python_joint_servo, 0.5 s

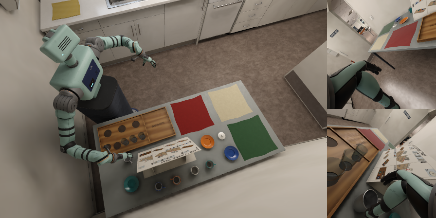R joints -7 47 19 107 88 -85 5, 377 -457 955, 0 1 -100, 95 31 1, 73, tips 13 -4 104, 18 81 105, 3 82 106. L joints 16 55 -7 134 79 -113 80, 397 286 1053, 0 0 -100, -100 0 0, 81, tips 13 10 103, 18 -89 104, 3 -89 105. Torso joints 346. Base. Camera 681 -514 2066, -8 39 -92, 98 17 -2
right.servo_j([-0.116, 0.822, 0.335, 1.863, 1.532, -1.487, 0.083])
right.gripper.move(0.073)
right.move_thumb(0.013, -0.004, 0.104)
right.move_index(0.018, 0.081, 0.105)
right.move_middle(0.003, 0.082, 0.106)
left.servo_j([0.279, 0.961, -0.130, 2.345, 1.376, -1.967, 1.390])
left.gripper.move(0.081)
left.move_thumb(0.013, 0.010, 0.103)
left.move_index(0.018, -0.089, 0.104)
left.move_middle(0.003, -0.089, 0.105)
torso.move(0.346)
base.move(0.000, 0.000, 0.000)

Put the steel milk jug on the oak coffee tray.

right.servo_j([-0.096, 0.750, 0.295, 1.726, 1.494, -1.408, -0.131])
right.move_index(0.018, 0.082, 0.105)
right.move_middle(0.003, 0.082, 0.105)
